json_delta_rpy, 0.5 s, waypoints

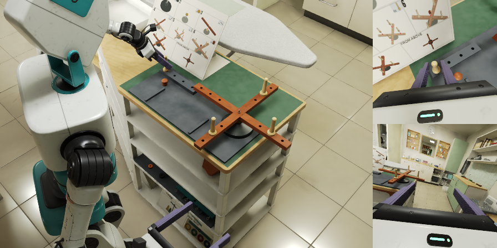R 286 -431 231, 95 30 -7, 31 -94 13, 128. L 505 432 65, 61 -2 -79, -2 -100 0, 39. Base. Camera 42 -877 1143, 27 63 -73, 92 -39 0

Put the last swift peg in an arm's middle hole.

{"left": {"position": {"x": 0.5, "y": -0.2, "z": 11.4}, "rotation": {"roll": 0.0, "pitch": -0.1, "yaw": 0.0}, "grip": 0.00}, "base": {"forward": -0.2, "left": 0.0, "turn_left": 0.0}}
